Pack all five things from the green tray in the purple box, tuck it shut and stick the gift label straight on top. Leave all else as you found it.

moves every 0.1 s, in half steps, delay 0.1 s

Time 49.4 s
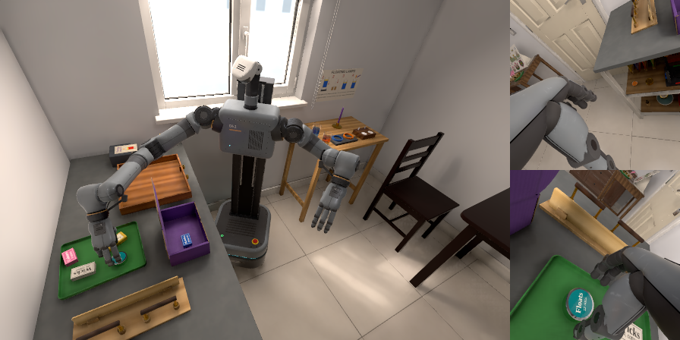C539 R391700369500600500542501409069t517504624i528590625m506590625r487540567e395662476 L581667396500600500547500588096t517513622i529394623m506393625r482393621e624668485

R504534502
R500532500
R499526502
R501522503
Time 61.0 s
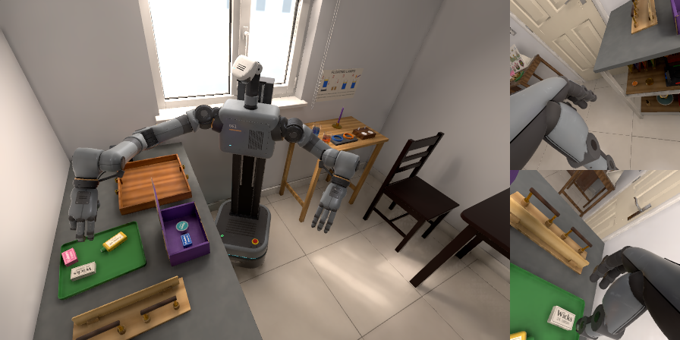C539 R382667366477597490528497404056t517510624i527582625m506583624r487540567e390648478 L581667396500600500547500588096t517513622i529394623m506393625r482393621e624668485

R457588469500492504500
R461590471499490506500
R465586476500490504500
R471580478500492504500
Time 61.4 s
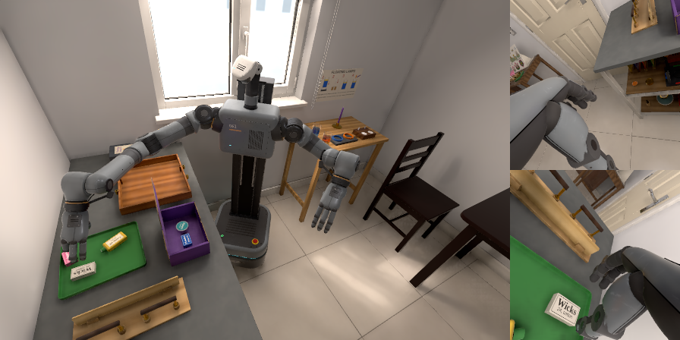C539 R372686359475596490535499406056t517510624i527582625m506583624r487540567e395652472 L581667396500600500547500588096t517513622i529394623m506393625r482393621e624668485

R480560483500494504500
R488540489501494503500
R494518495
R498506499499500502500
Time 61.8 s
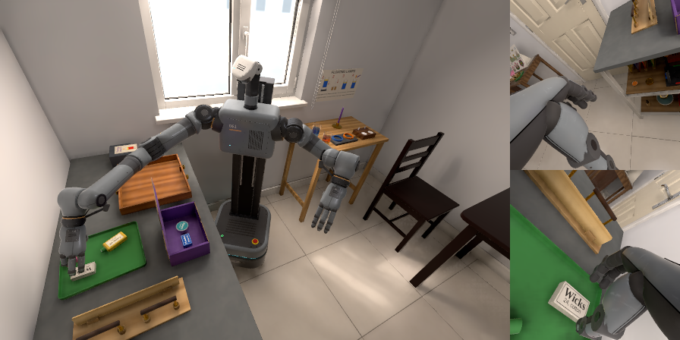C539 R368698356473596489540501408056t517510624i527582625m506583624r487540567e401653465 L581667396500600500547500588096t517513622i529394623m506393625r482393621e624668485

hold
hold
R499516502498496499500
R499532502498490499500
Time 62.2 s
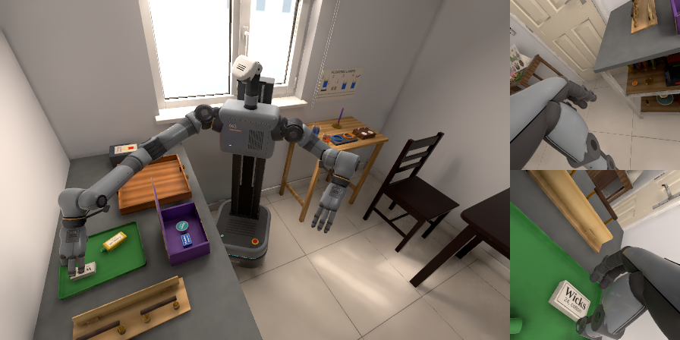C539 R368698356473595488540500408056t517510624i527582625m506583624r487540567e401653465 L581667396500600500547500588096t517513622i529394623m506393625r482393621e624668485

R499538502500490500500
R500534500
R500532500500498500500
R500526500
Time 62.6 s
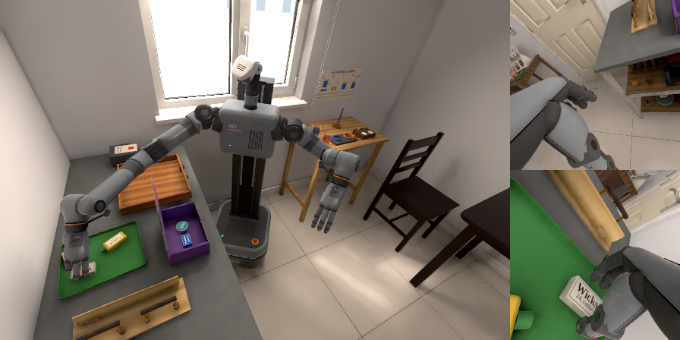C539 R368707356474596487544500410056t517510624i527582625m506583624r487540567e403655464 L581667396500600500547500588096t517513622i529394623m506393625r482393621e624668485

R500514500
hold
hold
Rt500502500i500497500m500497500
R500500500t500508500i499492500m500492500
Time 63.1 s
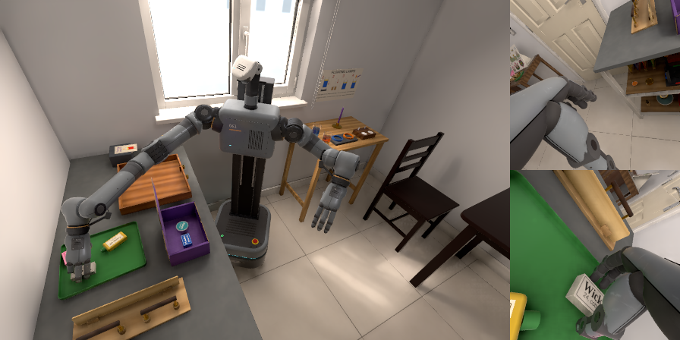C539 R368709356474596487545500411055t517510624i527582625m506583624r487540567e404656463 L581667396500600500547500588096t517513622i529394623m506393625r482393621e624668485

Rt500511500i499488500m500488500
Rt500511500i499489500m500489500
Rt500505500i500495500m500495500
Rt500501500i500500499m500500499
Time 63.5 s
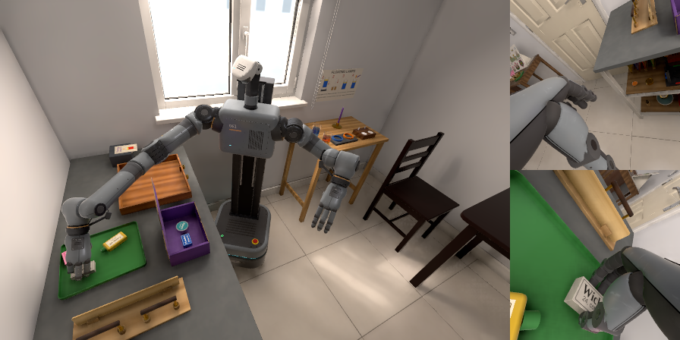C539 R368709356474596487545500411036t517519624i526572625m506572625r487540567e405655463 L581667396500600500547500588096t517513622i529394623m506393625r482393621e624668485

Rt501505499i500499499m500499499r500500499
Rt501509498i500496499m500497499r500500497
R500498500m500496499
R500484500t500509499i500494500m500494499r500500497
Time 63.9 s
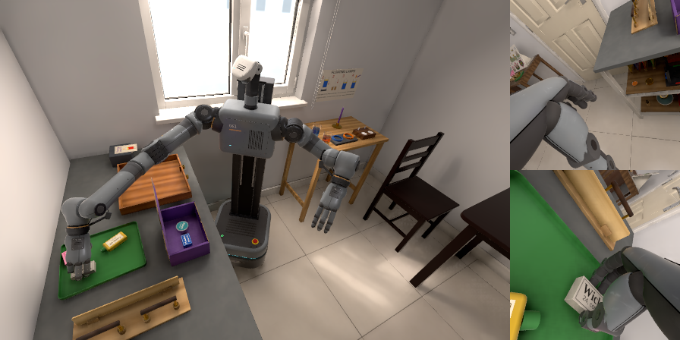C539 R368709356474596487545500411036t517520624i526572624m506573624r487540565e405655463 L581667396500600500547500588096t517513622i529394623m506393625r482393621e624668485

R500468500t500508499r500500497
R499456502m500495499r500500497
R499452502t501509498r500500497
R500460500
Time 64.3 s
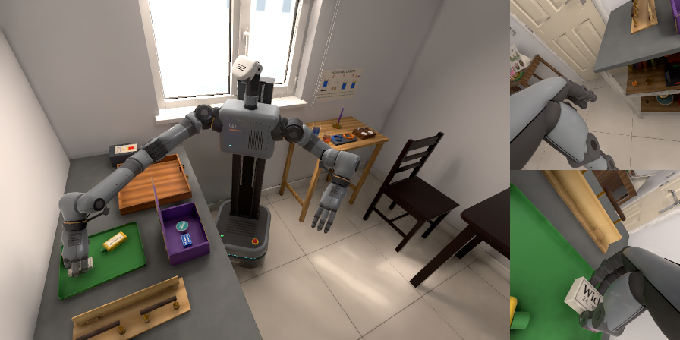C539 R367702356473595486545500411035t517519624i526571625m506572625r487540561e403654464 L581667396500600500547500588096t517513622i529394623m506393625r482393621e624668485

R500470500r500501497
R500484500
hold
R500500500t501509499r500501499
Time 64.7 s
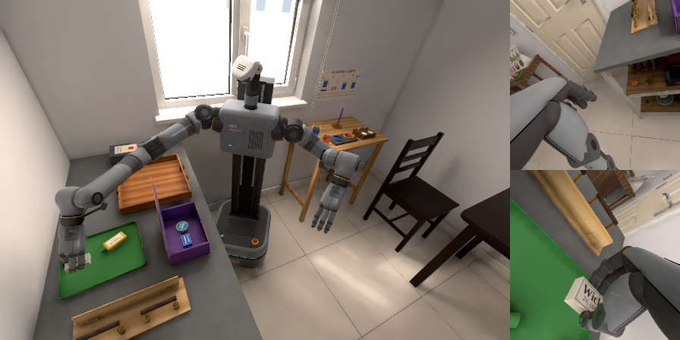C539 R367697356474595487545500411035t517520623i526571625m506572625r487541558e401652465 L581667396500600500547500588096t517513622i529394623m506393625r482393621e624668485

hold
R502496501
R510476503501500498500e487490509
R517450506503498499500
R528424512503498499500
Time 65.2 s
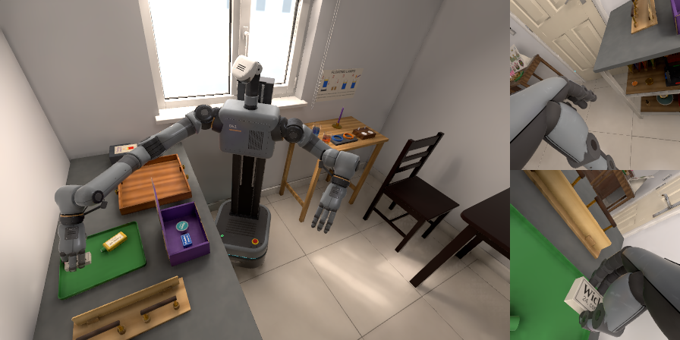C539 R369693356474596487545500411035t517520623i526571625m506571625r487542557e400652466 L581667396500600500547500588096t517513622i529394623m506393625r482393621e624668485

R537412515504498497500
R543406517505498498500
R547404517505496498500
R553410520
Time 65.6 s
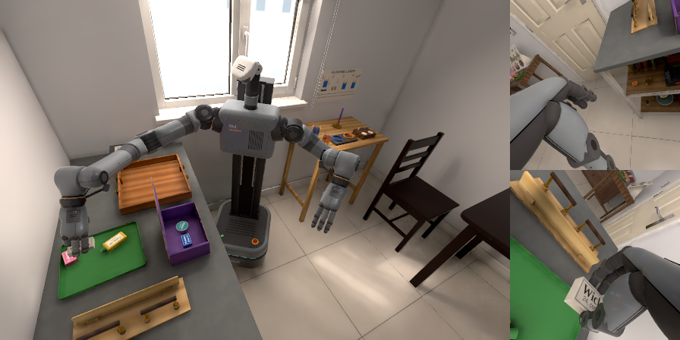C539 R377674360475596489547502412035t517520623i526571625m506571625r487542557e396647469 L581667396500600500547500588096t517513622i529394623m506393625r482393621e624668485

R556414522
R562418525
R567420527502502501500
R570426529499502502500
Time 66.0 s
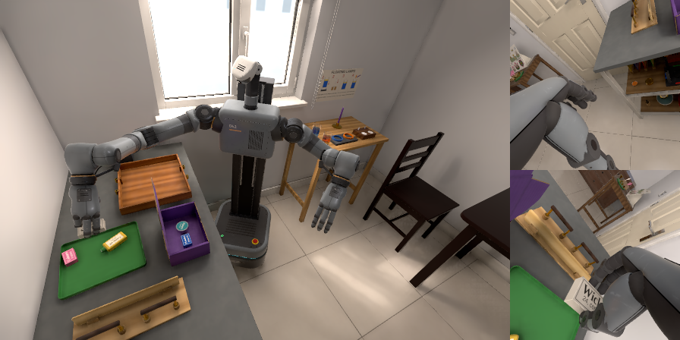C539 R390656365475596490547503412035t517520623i526571625m506571625r487542557e393643472 L581667396500600500547500588096t517513622i529394623m506393625r482393621e624668485

R574432531498502504500
R579440534498502504500
R584444534496502503500
R587452535496504504500e497482501
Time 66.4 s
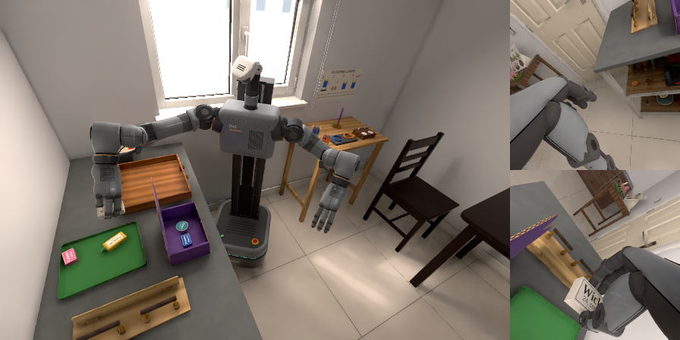C539 R407641372472595488545502411035t517520623i526571625m506571625r487542557e391640473 L581667396500600500547500588096t517513622i529394623m506393625r482393621e624668485

R591458537496504504500
R594468541496504504500
R595478542494504504500
R596494540
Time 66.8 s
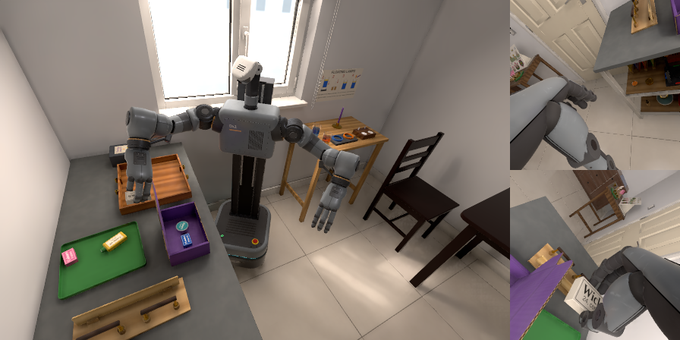C539 R427633381468594485542500409035t517520623i526571625m506571625r487542557e391637473 L581667396500600500547500588096t517513622i529394623m506393625r482393621e624668485

R596510540497502501500
R588532538496502503500
R577552534497502501500
R558576527
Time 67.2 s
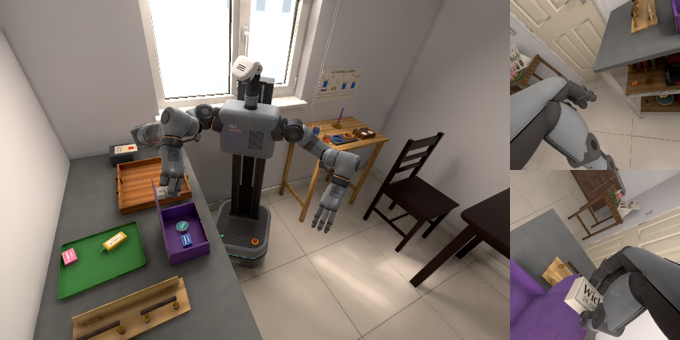C539 R447637389466593483541498409035t517520623i526571625m506571625r487542557e394639470 L581667396500600500547500588096t517513622i529394623m506393625r482393621e624668485

R537594516
R517602506502500496500
R504606500504500496500
R496606498504498496500
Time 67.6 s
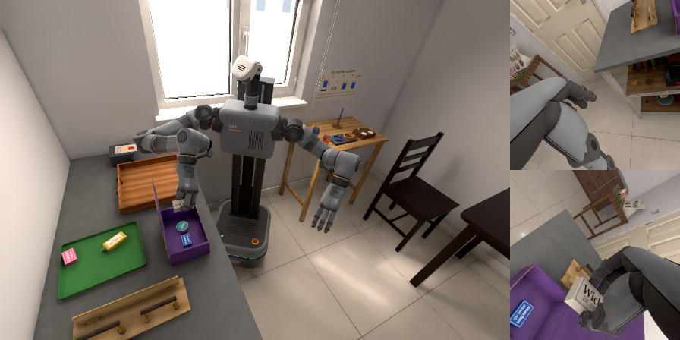C539 R454657392468593483540498408035t517520623i526571625m506571625r487542557e394648472 L581667396500600500547500588096t517513622i529394623m506393625r482393621e624668485

R491604495503498495500
R488600494503498495500
R488590492504496496500
R490568493504496496500
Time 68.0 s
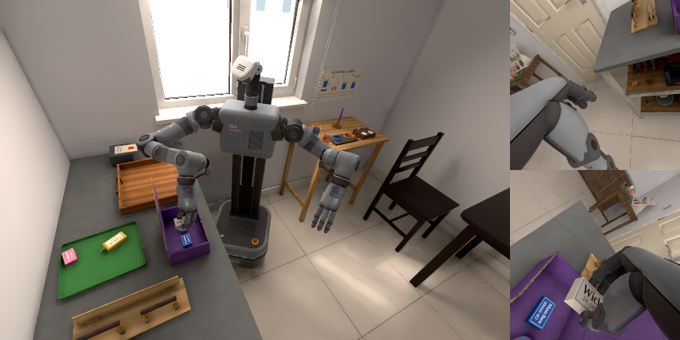C539 R452680391471595486541499409035t517520623i526571625m506571625r487542557e392658479 L581667396500600500547500588096t517513622i529394623m506393625r482393621e624668485

R493546496
R496522498501500498500
hold
R500500500
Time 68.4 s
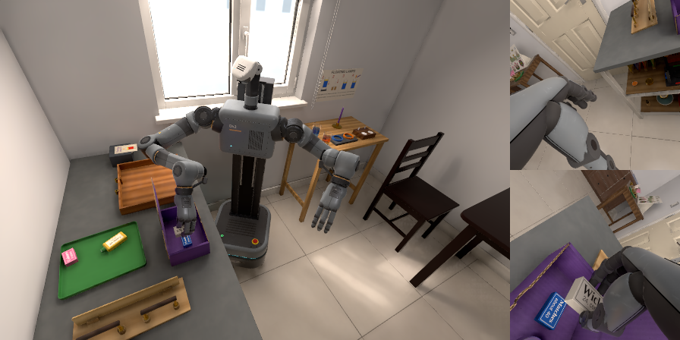C539 R451688390473596487543500409035t517520623i526571625m506571625r487542557e392662482 L581667396500600500547500588096t517513622i529394623m506393625r482393621e624668485

hold
R499504502e496494503
R500522504
R499542506
R499556506
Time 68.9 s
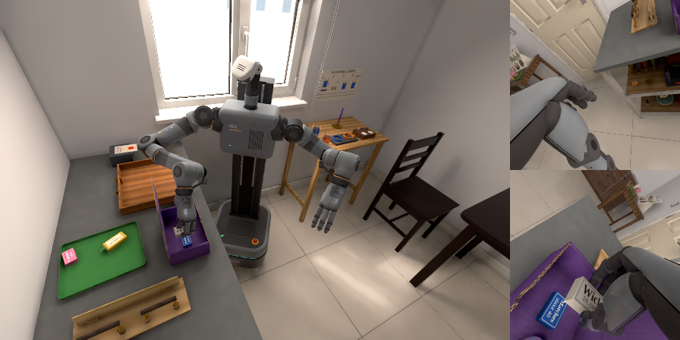C539 R451692390473596487543500410035t517520623i526571625m506571625r487542557e392663483 L581667396500600500547500588096t517513622i529394623m506393625r482393621e624668485

R501560503
R500550500
R500538500
R499528502
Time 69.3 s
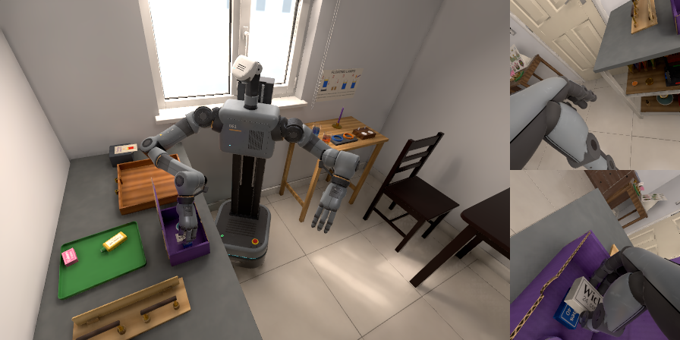C539 R451702391473596487542500409035t517520623i526571625m506571625r487542557e393666485 L581667396500600500547500588096t517513622i529394623m506393625r482393621e624668485

R499522502t501507499i500496499m500497499r500501499
R500514500t500502500i500499500m500499500r500501500
Rt500499500i500501500m500501500r500499500
Rt500499500i500502500m500502500r500499501
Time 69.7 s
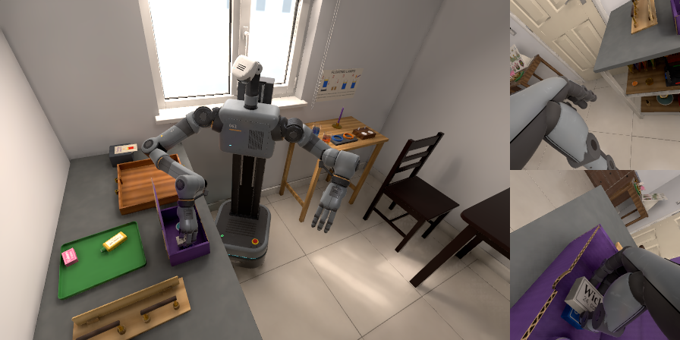C539 R451706391473595487543499409036t516519623i526571625m506572624r486543557e393668486 L581667397500600500547500588096t517513622i529394623m506393625r482393621e624668485

Rt500499500i500502500m500502500
Rt500498500i500503500m500503500
Rt500495500i501507500m500506500r500500501
Rr500499505
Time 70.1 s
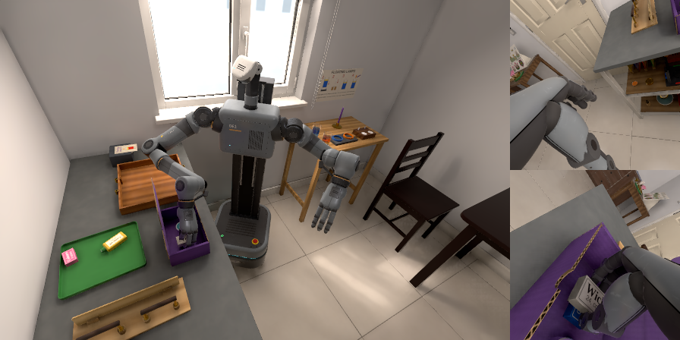C539 R451707391473596487543500409040t516517624i526574625m506574624r487542558e393668486 L581667396500600500547500588096t517513622i529394623m506393625r482393621e624668485

Rt501498500r500498506
Ri500501500r500499506
Rr500500504
Rr500500503
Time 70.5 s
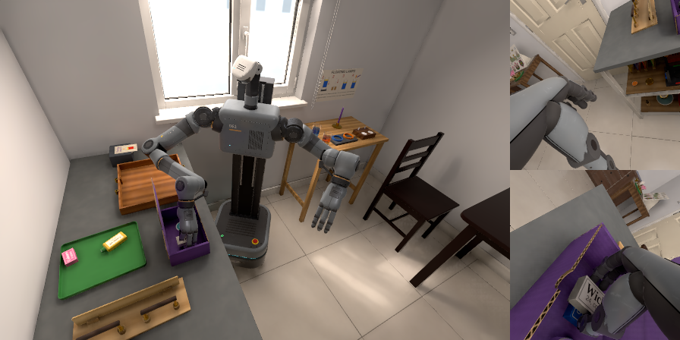C539 R451707391473596487543500409049t517513624i527580625m506579624r487540563e393668486 L581667396500600500547500588096t517513622i529394623m506393625r482393621e624668485

hold
hold
R500474500
R500446500
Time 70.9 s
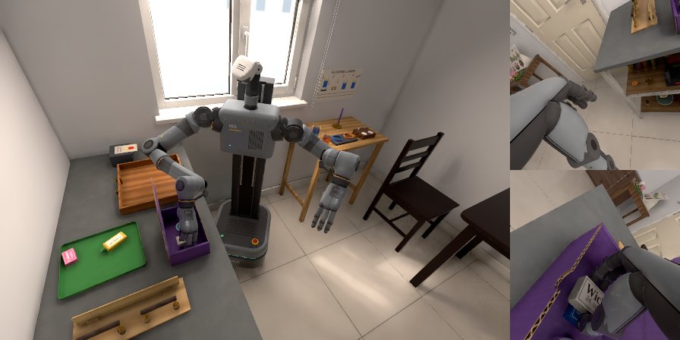C539 R451707391473596488543500409049t517514624i527580625m506579624r487540566e393668486 L581667396500600500547500588096t517513622i529394623m506393625r482393621e624668485

R497422501
R497404501501500498500t500498500i500503500m500503500
R497396505502498496500t500495500i501505500m500506500
R496394512503496495500e485452490
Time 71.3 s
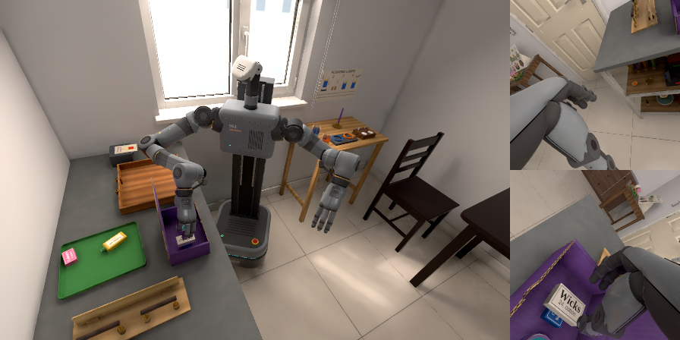C539 R450689391474596487543499410052t517513624i527581625m506581624r487540566e392662484 L581667396500600500547500588096t517513622i529394623m506393625r482393621e624668485

R494396517505494494500e483448494
R488398519505494494500
R485398517504494493500
R482398518504494493500
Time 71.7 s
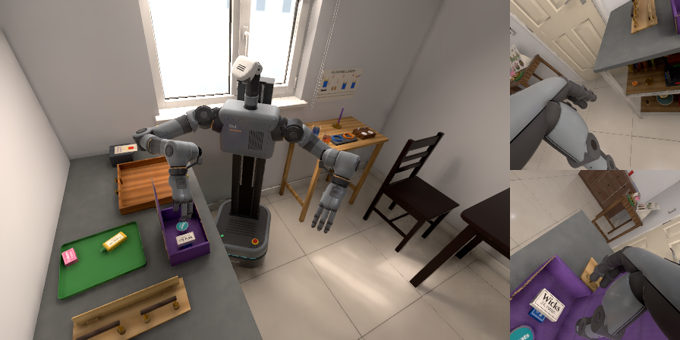C539 R449666395479597489547500412059t517509624i527584625m506585624r487540566e388652482 L581667396500600500547500588096t517513622i529394623m506393625r482393621e624668485

R474398516501494494500
R464402513500496496500
R452412511502496496500
R436422508500496496500
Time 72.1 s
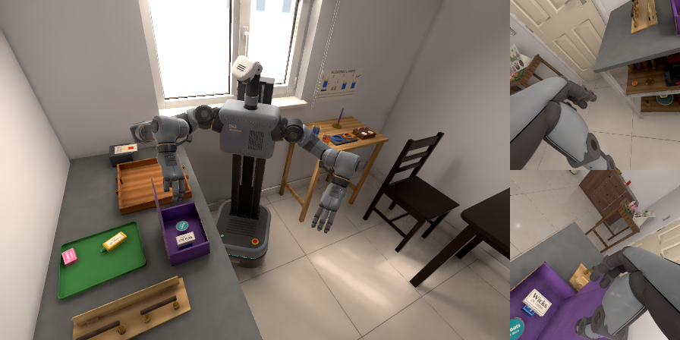C539 R442645398484598489550498414059t517509624i527584625m506585624r487540566e386643483 L581667396500600500547500588096t517513622i529394623m506393625r482393621e624668485

R418448503500496496500
R405472497500494496500
R399500491499494497500
R401526488500494500500
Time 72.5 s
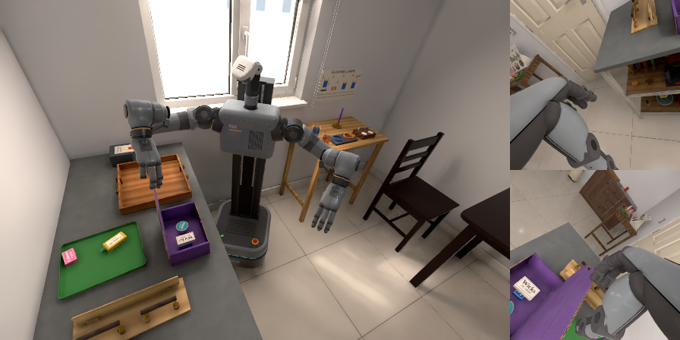C539 R424635398488598488554496416059t517509624i527584625m506585624r487540566e383639488 L581667396500600500547500588096t517513622i529394623m506393625r482393621e624668485

R408548487501494498500
R417560487501494498500
R426570487501492498500
R433578486503490499500
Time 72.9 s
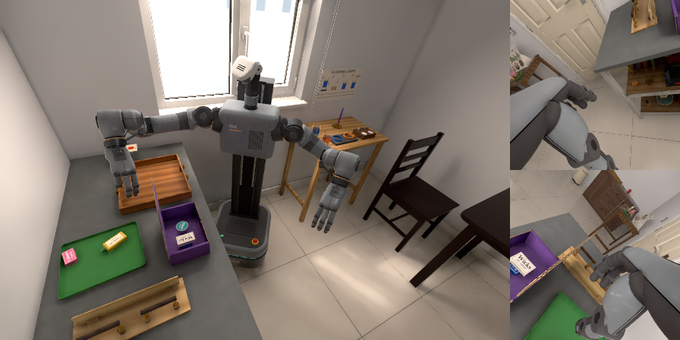C539 R405646396490599488558496419059t517509624i527584625m506585624r487540566e382643495 L581667396500600500547500588096t517513622i529394623m506393625r482393621e624668485

R441586488504488497500
R447590489504486497500
R454592490505484498500
R461594489506482496500
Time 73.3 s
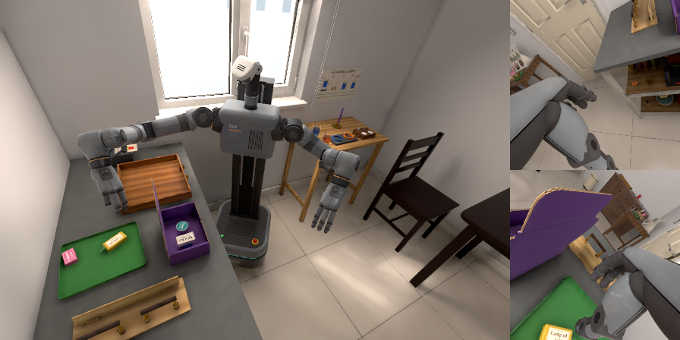C539 R392665393493599490566497425059t517509624i527584625m506585624r487540566e382650497 L581667396500600500547500588096t517513622i529394623m506393625r482393621e624668485

R467596490509480496500
R471596490509480496500
R476592490509480496500
R479586492509482496500
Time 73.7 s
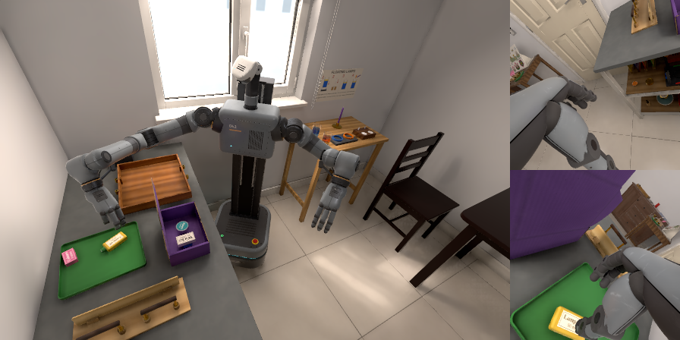C539 R385686391498600495576499435059t517509624i527584625m506585624r487540566e386656491 L581667396500600500547500588096t517513622i529394623m506393625r482393621e624668485

R485564495506486496500
R490544497505490498500
R495522497
hold
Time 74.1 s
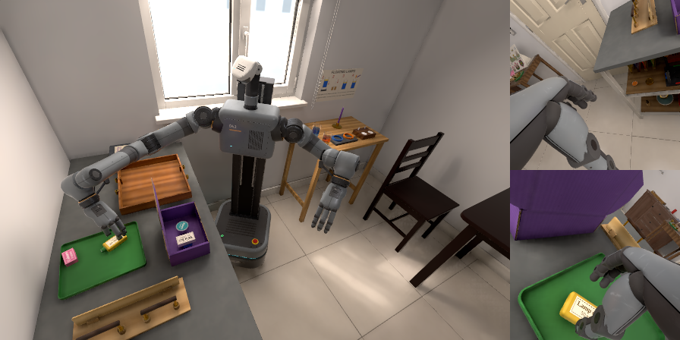C539 R382699390501600500582499443059t517509624i527584625m506585624r487540566e390659483 L581667396500600500547500588096t517513622i529394623m506393625r482393621e624668485

R500498500499500502500
hold
R499502502
R496516503
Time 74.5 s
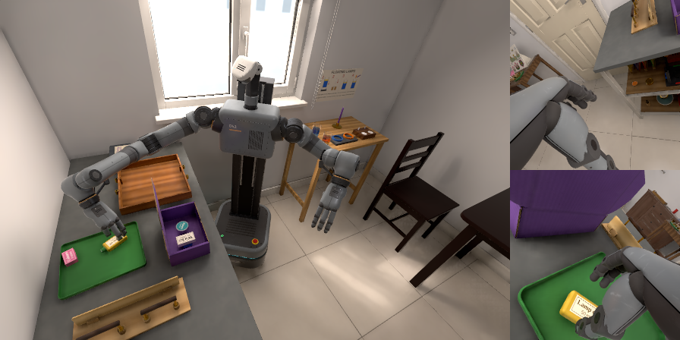C539 R382699390500600500582500443059t517509624i527584625m506585624r487540566e390659483 L581667396500600500547500588096t517513622i529394623m506393625r482393621e624668485

R494528504
R494534504500498500500
R496532503
R498530499
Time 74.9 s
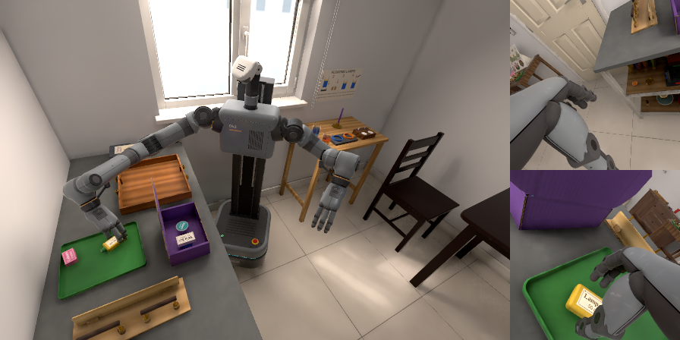C539 R381705390500600500583500444059t517509624i527584625m506585624r487540566e391660483 L581667396500600500547500588096t517513622i529394623m506393625r482393621e624668485

R500524500
R500514500
hold
hold
